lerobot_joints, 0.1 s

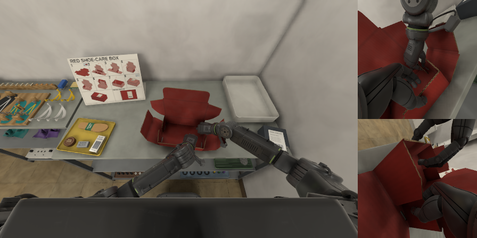R joints 25 41 -57 90 64 -31 -65, 488 -134 39, 45 -2 -89, 10 99 3, 0, tips 15 36 103, 17 46 106, 3 43 105, -12 40 103, -23 39 92. L joints 7 8 -57 103 -20 -64 43, 388 -72 75, 15 -5 -99, -92 35 -16, 29, tips 12 -19 104, 18 -61 105, 3 -60 106, -10 -61 102, -23 -63 92. Torso joints 854. Base. Head 0 56. Camera 120 0 713, 56 0 -83, 0 -100 0
{"right_j1.pos": 25.0, "right_j2.pos": 40.8, "right_j3.pos": -56.7, "right_j4.pos": 89.7, "right_j5.pos": 63.8, "right_j6.pos": -30.8, "right_j7.pos": -64.9, "right_grip.pos": 0, "right_thumb_x.pos": 14.6, "right_thumb_y.pos": 35.8, "right_thumb_z.pos": 102.6, "right_index_x.pos": 16.9, "right_index_y.pos": 45.5, "right_index_z.pos": 106.4, "right_middle_x.pos": 2.6, "right_middle_y.pos": 42.9, "right_middle_z.pos": 104.6, "right_ring_x.pos": -11.6, "right_ring_y.pos": 40.1, "right_ring_z.pos": 102.6, "right_little_x.pos": -22.9, "right_little_y.pos": 39.3, "right_little_z.pos": 91.5, "left_j1.pos": 6.8, "left_j2.pos": 8.2, "left_j3.pos": -57.2, "left_j4.pos": 103.4, "left_j5.pos": -19.6, "left_j6.pos": -64.2, "left_j7.pos": 42.6, "left_grip.pos": 36, "left_thumb_x.pos": 12.3, "left_thumb_y.pos": -19.4, "left_thumb_z.pos": 104.4, "left_index_x.pos": 17.6, "left_index_y.pos": -61.0, "left_index_z.pos": 105.3, "left_middle_x.pos": 3.5, "left_middle_y.pos": -60.5, "left_middle_z.pos": 105.7, "left_ring_x.pos": -10.4, "left_ring_y.pos": -60.9, "left_ring_z.pos": 102.4, "left_little_x.pos": -23.0, "left_little_y.pos": -62.9, "left_little_z.pos": 91.5, "t1.pos": 854.3, "forward.pos": 0.0, "left.pos": 0.0, "turn_left.pos": 0.0, "pan.pos": 0.0, "tilt.pos": 56.0}

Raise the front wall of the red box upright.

{"right_j1.pos": 24.0, "right_j2.pos": 40.6, "right_j3.pos": -57.1, "right_j4.pos": 88.9, "right_j5.pos": 62.9, "right_j6.pos": -28.1, "right_j7.pos": -66.3, "right_grip.pos": 0, "right_thumb_x.pos": 16.8, "right_thumb_y.pos": 59.2, "right_thumb_z.pos": 89.9, "right_index_x.pos": 16.2, "right_index_y.pos": 26.5, "right_index_z.pos": 98.0, "right_middle_x.pos": 3.5, "right_middle_y.pos": 35.4, "right_middle_z.pos": 100.9, "right_ring_x.pos": -10.1, "right_ring_y.pos": 35.6, "right_ring_z.pos": 100.4, "right_little_x.pos": -22.8, "right_little_y.pos": 39.2, "right_little_z.pos": 92.1, "left_j1.pos": 7.7, "left_j2.pos": 7.5, "left_j3.pos": -56.7, "left_j4.pos": 102.5, "left_j5.pos": -18.8, "left_j6.pos": -65.1, "left_j7.pos": 42.2, "left_grip.pos": 16, "left_thumb_x.pos": 11.7, "left_thumb_y.pos": -26.9, "left_thumb_z.pos": 103.0, "left_index_x.pos": 17.6, "left_index_y.pos": -61.1, "left_index_z.pos": 105.3, "left_middle_x.pos": 3.5, "left_middle_y.pos": -60.4, "left_middle_z.pos": 105.7, "left_ring_x.pos": -10.4, "left_ring_y.pos": -60.8, "left_ring_z.pos": 102.4, "left_little_x.pos": -22.9, "left_little_y.pos": -63.0, "left_little_z.pos": 91.5, "t1.pos": 853.7, "forward.pos": 0.0, "left.pos": 0.0, "turn_left.pos": 0.0, "pan.pos": 0.1, "tilt.pos": 55.9}
